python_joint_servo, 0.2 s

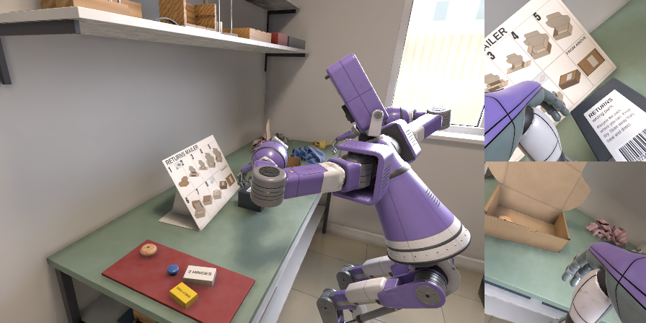R joints 87 124 -56 136 96 -42 16, 351 -390 950, 0 1 -100, 100 8 0, 59, tips 15 10 124, 21 84 125, 4 84 125, -12 84 122. L joints 121 70 -82 135 58 -84 74, 472 229 918, 0 0 -100, -99 -15 0, 72, tips 15 -4 124, 24 -90 126, 6 -90 125, -10 -40 66. Torso joints 326. Base. Camera -183 1052 1410, 61 -71 -34, -75 -66 2
right.servo_j([1.521, 2.169, -0.979, 2.365, 1.684, -0.733, 0.282])
right.gripper.move(0.059)
right.move_thumb(0.015, 0.010, 0.124)
right.move_index(0.021, 0.084, 0.125)
right.move_middle(0.004, 0.084, 0.125)
right.move_ring(-0.012, 0.084, 0.122)
left.servo_j([2.104, 1.219, -1.431, 2.352, 1.006, -1.465, 1.298])
left.gripper.move(0.072)
left.move_thumb(0.015, -0.004, 0.124)
left.move_index(0.024, -0.090, 0.126)
left.move_middle(0.006, -0.090, 0.125)
left.move_ring(-0.010, -0.040, 0.066)
torso.move(0.326)
base.move(0.000, 0.000, 0.000)

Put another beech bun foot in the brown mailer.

right.servo_j([1.520, 2.169, -0.978, 2.366, 1.683, -0.734, 0.284])
right.gripper.move(0.060)
right.move_thumb(0.015, 0.009, 0.124)
right.move_middle(0.004, 0.084, 0.126)
left.servo_j([2.070, 1.374, -1.409, 2.298, 1.034, -1.351, 1.141])
left.move_thumb(0.015, -0.003, 0.124)
